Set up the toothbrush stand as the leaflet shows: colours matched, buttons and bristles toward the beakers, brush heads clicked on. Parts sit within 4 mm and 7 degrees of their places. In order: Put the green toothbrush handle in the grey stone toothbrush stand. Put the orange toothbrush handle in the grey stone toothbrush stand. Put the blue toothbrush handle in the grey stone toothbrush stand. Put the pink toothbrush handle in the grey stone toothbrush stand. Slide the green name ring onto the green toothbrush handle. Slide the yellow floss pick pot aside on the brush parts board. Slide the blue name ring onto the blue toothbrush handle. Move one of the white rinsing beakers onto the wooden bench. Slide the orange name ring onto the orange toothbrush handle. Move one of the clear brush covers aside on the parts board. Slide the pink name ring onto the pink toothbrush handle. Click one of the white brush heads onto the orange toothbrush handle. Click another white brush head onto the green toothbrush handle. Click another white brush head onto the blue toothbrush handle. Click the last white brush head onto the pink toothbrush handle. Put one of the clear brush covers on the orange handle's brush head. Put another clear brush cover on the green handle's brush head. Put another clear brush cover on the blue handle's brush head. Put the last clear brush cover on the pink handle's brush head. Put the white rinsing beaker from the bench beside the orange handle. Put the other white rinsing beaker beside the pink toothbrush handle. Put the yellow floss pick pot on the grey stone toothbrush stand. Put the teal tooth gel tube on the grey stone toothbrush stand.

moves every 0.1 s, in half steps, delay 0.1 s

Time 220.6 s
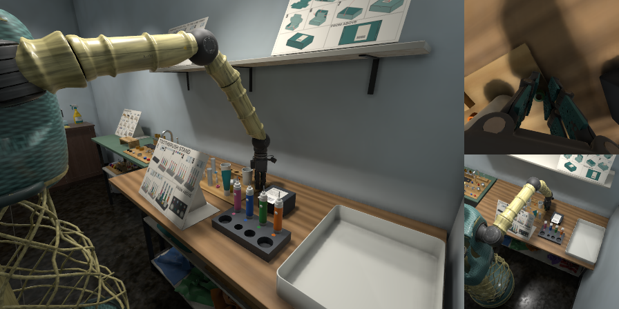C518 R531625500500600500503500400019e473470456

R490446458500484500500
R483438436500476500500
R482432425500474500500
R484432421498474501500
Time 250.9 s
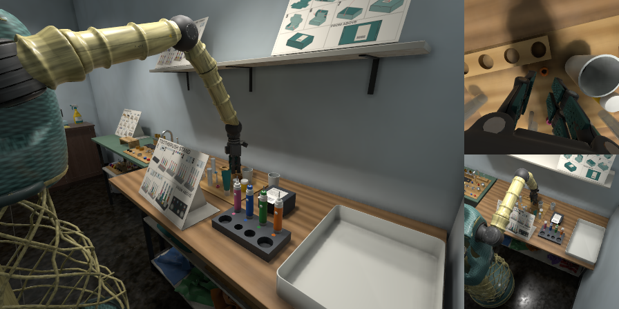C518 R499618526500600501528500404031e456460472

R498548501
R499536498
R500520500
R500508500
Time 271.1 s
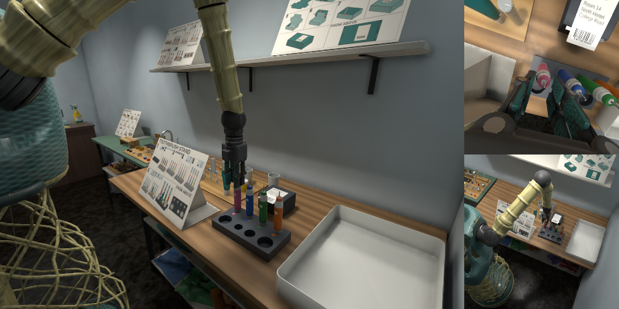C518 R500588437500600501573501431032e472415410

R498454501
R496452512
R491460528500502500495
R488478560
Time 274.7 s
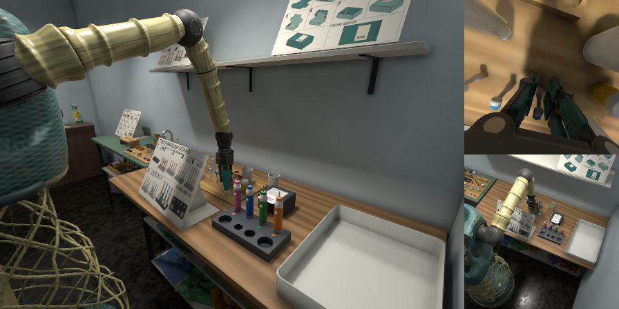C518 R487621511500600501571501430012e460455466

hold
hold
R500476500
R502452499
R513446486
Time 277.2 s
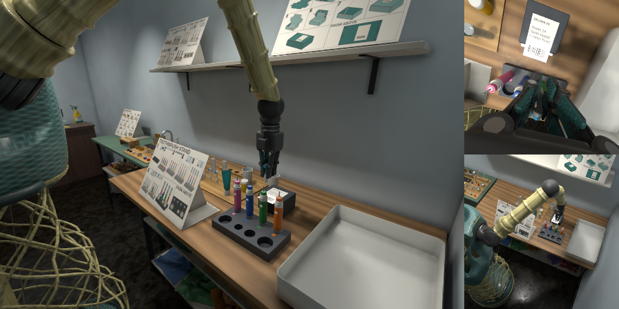C518 R532576426500600501573501432011e479417383

R528482425
R520490445
R511498466
R504502485
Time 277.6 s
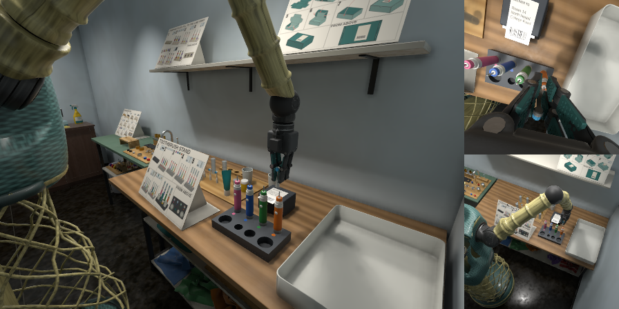C518 R538573412500600501573501432011e479417373

R501500497
hold
hold
R498508501
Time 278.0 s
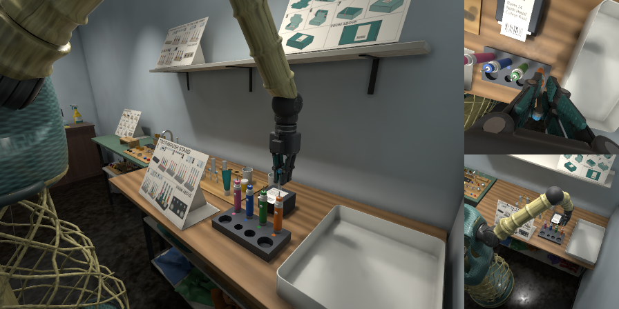C518 R539573410500600500573500432011e479417373

R498516501500498500500
R501516502
R501512502
hold
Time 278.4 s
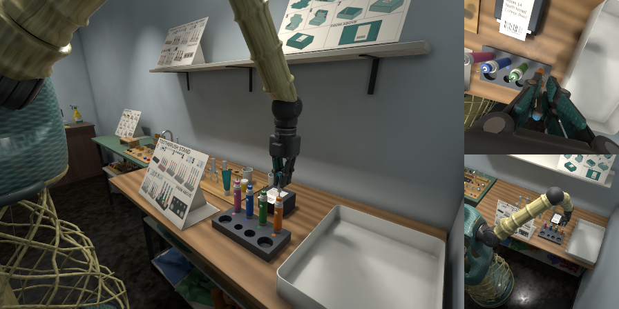C518 R539577411500600500574501433011e481419374

hold
hold
hold
R498508501
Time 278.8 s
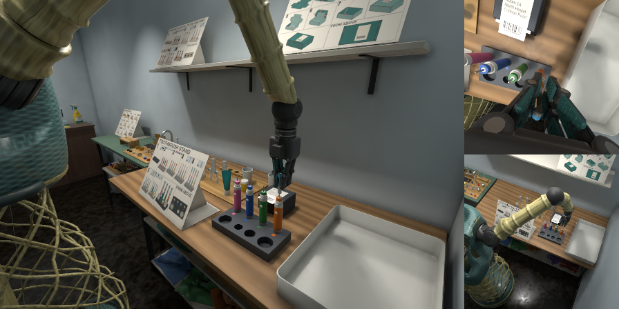C518 R539577410500600501574500433011e481420374

R498516501
R498520501
R500524500
R500522500
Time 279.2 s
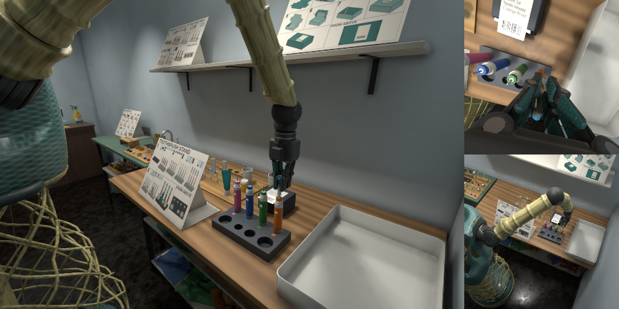C518 R539580411500600500574500433011e482422376

R499524498
R499520498
hold
hold
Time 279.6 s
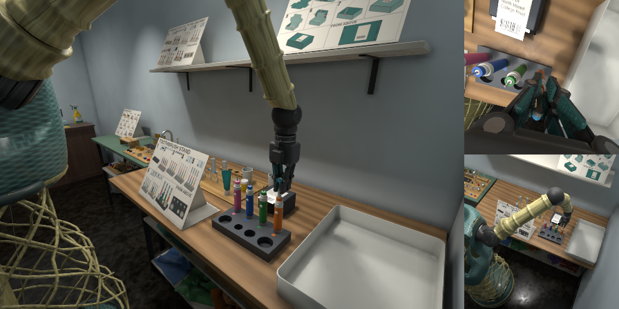C518 R539581411500600500574500433011e483423376

R499508498
R499500498
R500494500
R498490501
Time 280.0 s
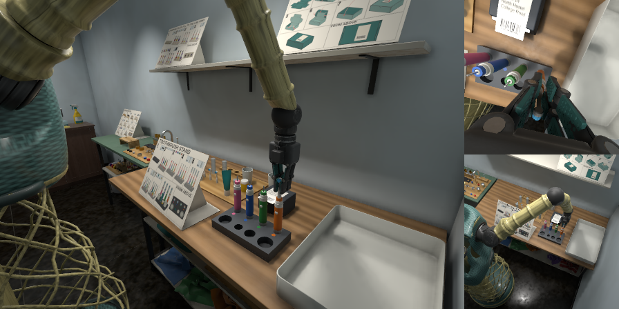C518 R539581411500600501574501433011e482422375

R496490501
hold
hold
hold
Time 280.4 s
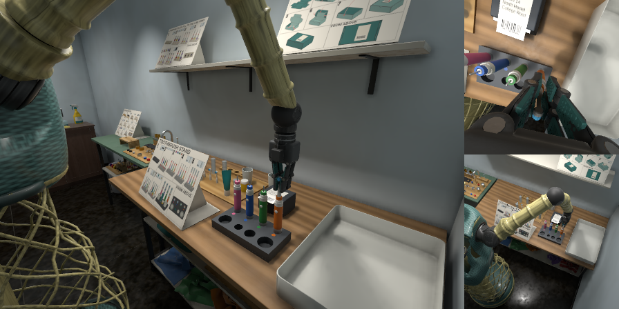C518 R538580411500600501574500433011e482421375

R500504500
R498508501500500500515
R498506501
hold
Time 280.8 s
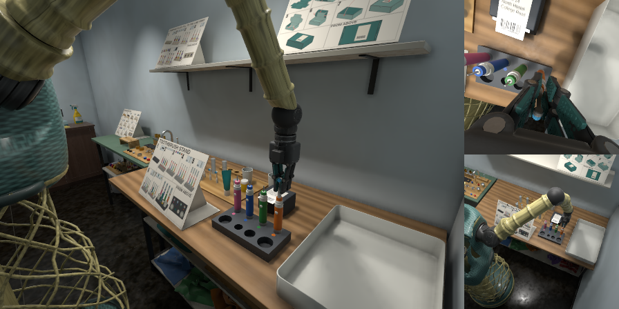C518 R539581411500600501574501433026e483422376

hold
R498496501
R502482503
R509468513
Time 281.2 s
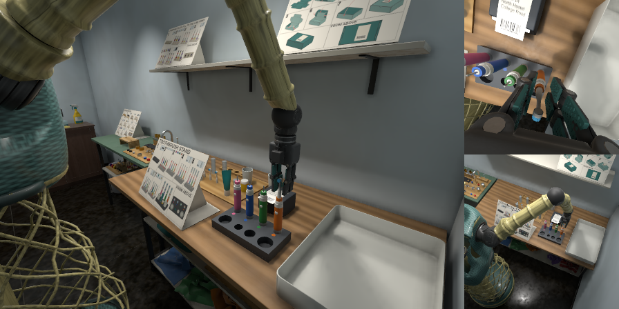C518 R539581411500600501574501433026e482422375

R527474535500502500500e502502506
R541490559
R539506580500502500500
R523514596
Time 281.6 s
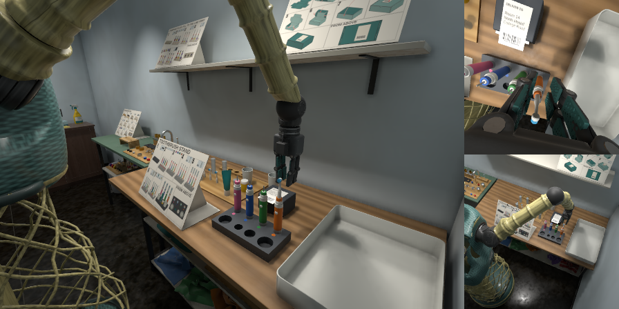C518 R545577420500600501573501432026e484425381

R486514600
R454512595
R431510587502502499500
R425512581
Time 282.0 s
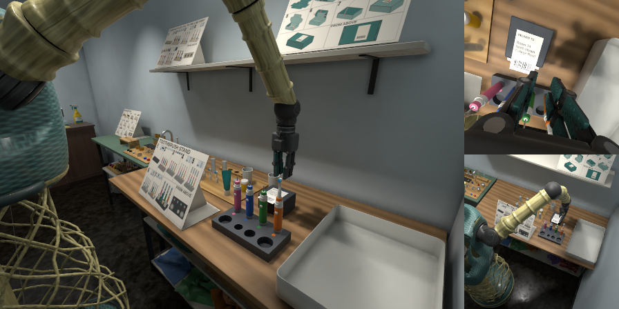C518 R541580441499600500573501431026e483426398

R427512580
R428512582500502500500
R433510585e475496569
R439506591
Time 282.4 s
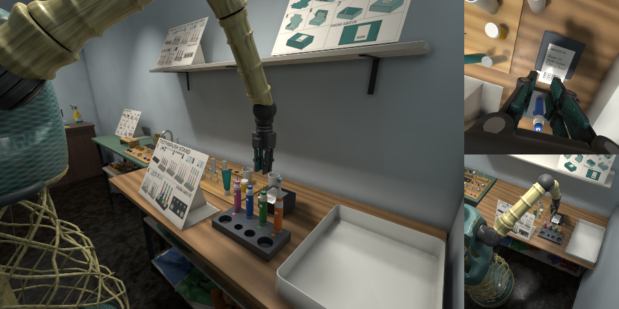C518 R523583461500600500572500430026e477424415

R444502595501502502500
R449500599
R451500597500502500500
R447502595
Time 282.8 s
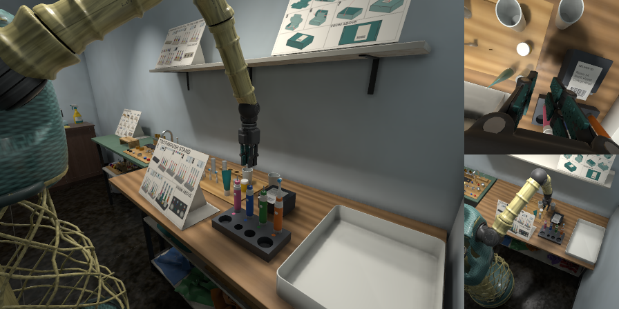C518 R513584480499600500571501429026e470425432

R444506595
R439510591502502499500
R434520584
R434528580
